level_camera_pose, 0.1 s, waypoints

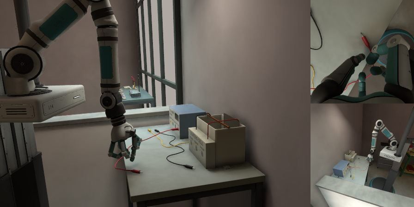R -118 416 931, 26 96 -8, -91 27 33, 20, tips 0 0 146, 26 -9 108, 16 22 108, -16 22 108, -26 -8 108. Base. Camera 464, -1 20 98, 100 5 0
R470604483526596492409527533020t500500500i500500500m500500500r500500500l500500500 B500500500

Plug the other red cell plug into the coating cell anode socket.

R468607478522597490411524538020t500500499r500499500
